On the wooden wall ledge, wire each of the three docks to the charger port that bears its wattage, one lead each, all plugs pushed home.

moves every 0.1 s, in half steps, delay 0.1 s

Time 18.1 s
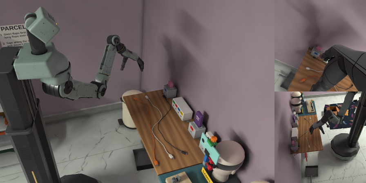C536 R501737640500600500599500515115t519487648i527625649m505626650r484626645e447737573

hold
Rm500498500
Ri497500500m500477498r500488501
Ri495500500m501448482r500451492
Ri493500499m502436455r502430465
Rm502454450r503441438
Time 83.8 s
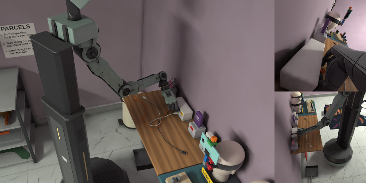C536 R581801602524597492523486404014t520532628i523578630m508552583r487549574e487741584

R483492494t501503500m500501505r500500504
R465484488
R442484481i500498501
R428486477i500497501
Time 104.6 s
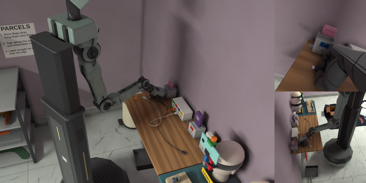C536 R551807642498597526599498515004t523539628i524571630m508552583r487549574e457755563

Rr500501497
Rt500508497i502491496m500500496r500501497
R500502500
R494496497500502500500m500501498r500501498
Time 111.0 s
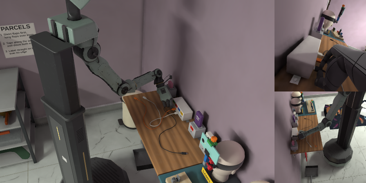C536 R574801611530595494517488402004t522540629i524570630m508554576r486552568e483742587

R506500501504500500500r500500499
R507500505
R509500505
R512500499
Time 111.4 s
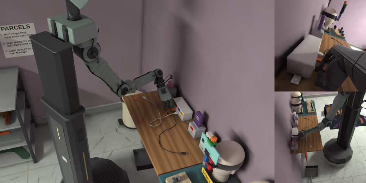C536 R574801611529596497517491402004t521540629i524571631m508554576r486552567e484742586

R514502498
R513502506
R515502508
R516502504496500500500
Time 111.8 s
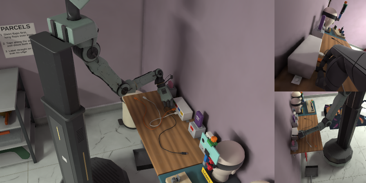C536 R575801611529596497518491402003t519540628i524571631m508554575r486552567e484741587

R516502502494500499500t507519491
R518502504494500497500
R517502506494500497500
Rt507519490i504482489
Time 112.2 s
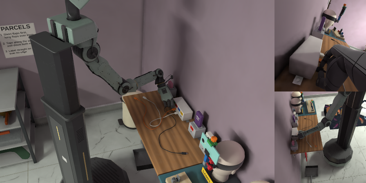C536 R576801611530595493517488402003t518540628i524571631m508554575r486552567e486740588

hold
R514500504
hold
hold
R513500508
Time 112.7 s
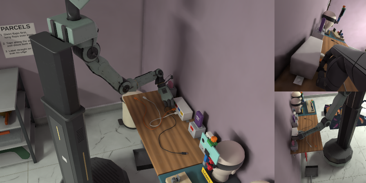C536 R576801612530595492517486403003t518540628i524571631m508554575r486552567e486739589

R513500510
hold
R513500506
R516500500
R519500496
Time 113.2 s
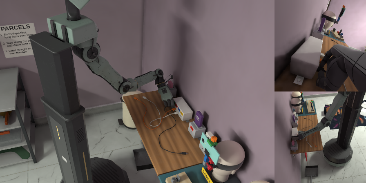C536 R576801612530595492517486402003t518541628i524571631m508554575r486552567e486739590

R519500496
R518500500
R515500506
R513500510
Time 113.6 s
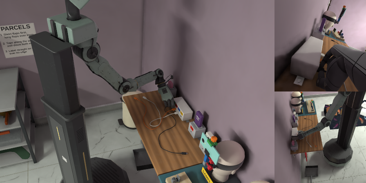C536 R577801612530595492518486403003t517540628i524571631m508554575r486552567e486739589

hold
R511500505
R514500502
hold
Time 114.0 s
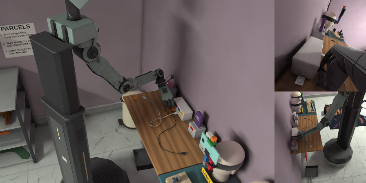C536 R577801612530595492517486402003t518541628i524571631m508554575r486552567e487739590

hold
R506500501t504511495i502488494
R500500500t501502499i501498499
R498502500t500499500i500501500
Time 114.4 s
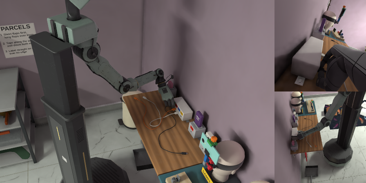C536 R577801612530595492517486402003t518540628i524571631m508554575r486552567e487739590

hold
Rt500498500i500501500
R502500500i500501500
Rt500495501i499504500
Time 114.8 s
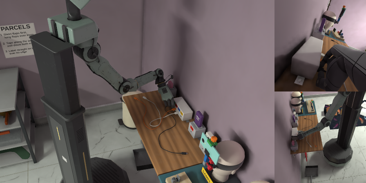C536 R577801612530595492517486402005t518539628i524572631m508554575r486552567e486739589

Rt500497500i499504500
Ri499504500m500499502r500499502
Rt503500500i500501500m500499507r500498506
R498498498
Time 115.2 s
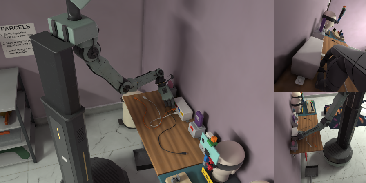C536 R577801612530595492517486402010t518536628i523577631m508554576r487552567e486739590

R485490494t503500501m500500507r500499507
R467484488m500500507r500499506
R446484481m500499506r500499506
R434486478t501500500
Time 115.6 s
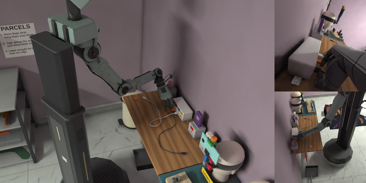C536 R573799611530595492517486402010t521536629i523577631m508553585r487549576e483742587

R455494485m500500502
R487500494
hold
hold
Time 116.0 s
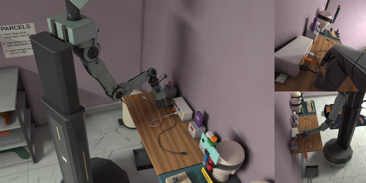C536 R564797607530595492517486402010t522536629i523577631m508552589r487549579e475747582

R486482498500492500500t500498500i500502500
R472464497500484500500t500495500i499505499
R468468500500474500500
R469480506502466500500
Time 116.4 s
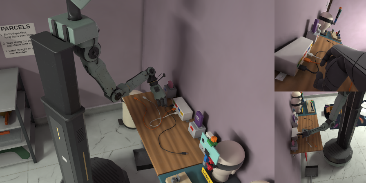C536 R561794607531595494523486404013t522534629i523579631m508553589r487549579e471749579

R469488510502462500500i500501500
R468492512502462500500
R468496512502464500500
R468498514502464500500
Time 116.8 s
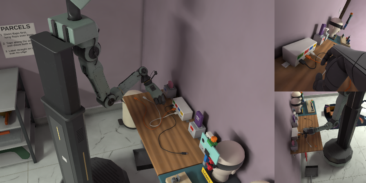C536 R555790609531595502546488412017t522531629i523582630m508553589r487549579e460753570

R468500516502462500500
R470502517502462500500
R470502515504464500500
R470502515504464502500
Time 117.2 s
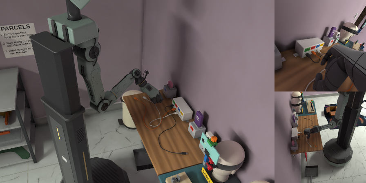C536 R547790614528595513572489431017t522531629i523582630m508553589r487549579e451756560

R470504517502462502500
R472504519502462500500
R470504519502464502500
R470504517502464502500
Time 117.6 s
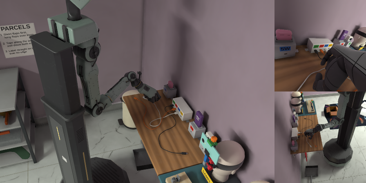C536 R540791618521595522589490454017t522531629i523582630m508553589r487549579e444756552

R472504517504462502500
R472504517502462502500
R472504517502464502500
R472504519502464502500
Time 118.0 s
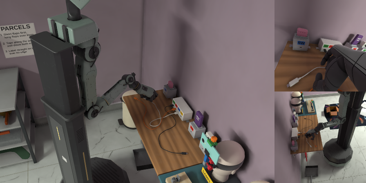C536 R533791622512595527598492482017t522531629i523582630m508553589r487549579e438756546

R470504519502464502500
R470506519502462502500
R472506517502462502500
R472506517502464502500
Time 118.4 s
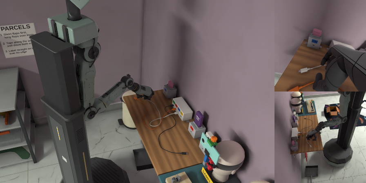C536 R526793627503595530599494510017t522531629i523582630m508553589r487549579e435756543

R472506519502464502500
R470508519500462502500
R465512520500462504500
R461514524500464504500
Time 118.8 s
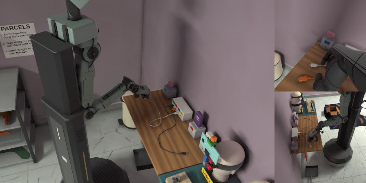C536 R519794631493595529592495538017t522531629i523582630m508553589r487549579e433755542

R459516523500474504500
R461518520500484504500
R477512511
R494504503
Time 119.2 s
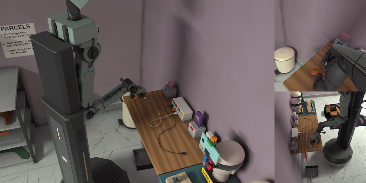C536 R510798635485595526583498556017t522531629i523582630m508553589r487549579e433755542

hold
hold
R506518503500498500500
R511534507500494500500
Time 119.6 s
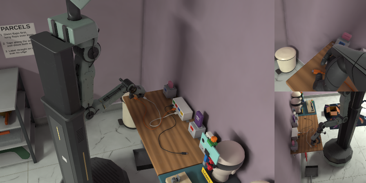C536 R509799636484595526582498557017t522531629i523582630m508553589r487549579e433755542

R509534507
R506528503500498500500
R502522498
R500514498
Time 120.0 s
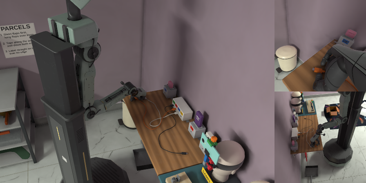C536 R511805637483595526580498559017t522531629i523582630m508553589r487549579e435756543

R498506500
hold
R500504500
hold
Rt500501501i500499501
Rt500504501i500496501
Ri501495500
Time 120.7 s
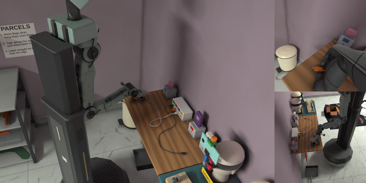C536 R511807637483595526580498559017t522531628i523582630m508553589r487549579e435756544

Rt500504500i501495499
Ri501495500
Ri500495500
Rt499502500i500495500
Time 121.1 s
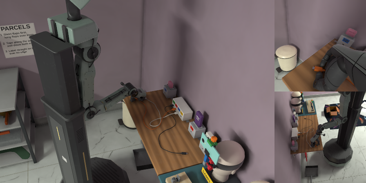C536 R511807637483595526580498559011t523534628i524576630m508553589r487549579e435756544

Rt499503501i500495500
Rt500504501i501495500
Ri501495500
Rt500504500i501495500
